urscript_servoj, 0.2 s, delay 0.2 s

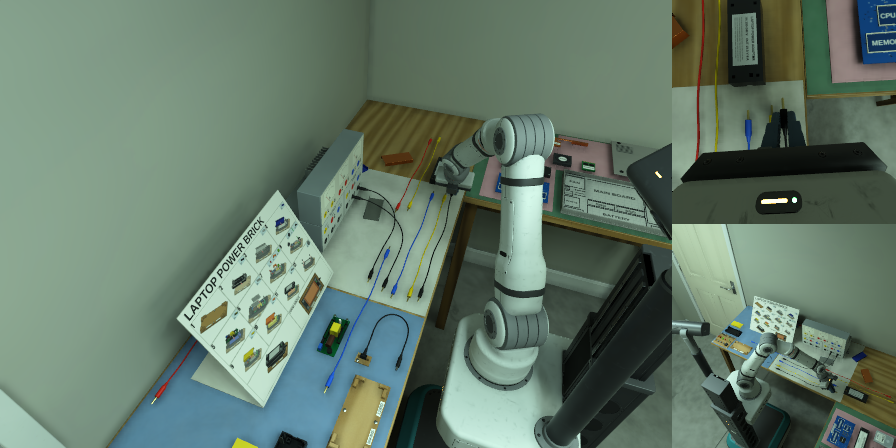R joints 63 24 113 -38 21 60, 276 -534 43, 0 -49 -87, -100 0 0, 10. Torso joints 411. Base. Camera 225 673 965, 27 -68 -68, -94 -35 -1
servoj([1.0997, 0.4112, 1.9734, -0.6685, 0.3654, 1.0489])
rq_move(233)
set_torso([0.411])
set_base([0.000, 0.000, 0.0000])

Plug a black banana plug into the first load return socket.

servoj([1.0257, 0.3892, 1.8546, -0.0747, 0.6043, 0.1750])
rq_move(254)
